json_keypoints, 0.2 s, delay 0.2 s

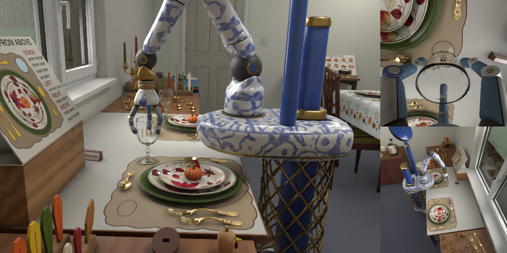R 411 21 131, 0 0 -100, 85 -53 0, 74, tips 0 -46 147, 38 22 147, -39 22 147. Base. Camera 266 1224 457, -1 -97 -25, -100 0 2
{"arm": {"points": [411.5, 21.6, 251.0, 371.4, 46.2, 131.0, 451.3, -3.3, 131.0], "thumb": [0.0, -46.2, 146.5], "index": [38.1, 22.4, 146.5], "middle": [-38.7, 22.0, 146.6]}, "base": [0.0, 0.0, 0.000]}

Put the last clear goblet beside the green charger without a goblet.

{"arm": {"points": [410.5, 21.3, 249.2, 376.3, 41.9, 129.3, 444.4, 0.6, 129.2], "thumb": [0.0, -39.3, 145.5], "index": [30.1, 16.4, 144.5], "middle": [-29.7, 17.0, 144.6]}, "base": [-0.1, 0.0, 0.000]}
